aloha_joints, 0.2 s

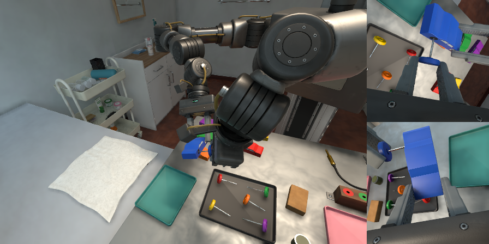R joints 92 42 -89 120 -46 -22 136, 574 -102 155, 53 56 -64, 50 -82 -30, 40. L joints 113 0 -120 60 -50 56 120, 605 -17 190, -19 -42 -89, -69 -59 43, 29. Torso joints 623. Camera 847 169 517, -49 -62 -61, -75 66 -6
[1.974, 0.008, -2.100, 1.048, -0.864, 0.969, 2.089, 0.26, 1.602, 0.736, -1.559, 2.097, -0.798, -0.392, 2.370, 0.36, 0.623]

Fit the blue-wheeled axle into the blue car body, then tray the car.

[1.967, -0.009, -2.107, 1.022, -0.860, 0.976, 2.087, 0.00, 1.602, 0.736, -1.559, 2.098, -0.797, -0.390, 2.368, 0.00, 0.623]
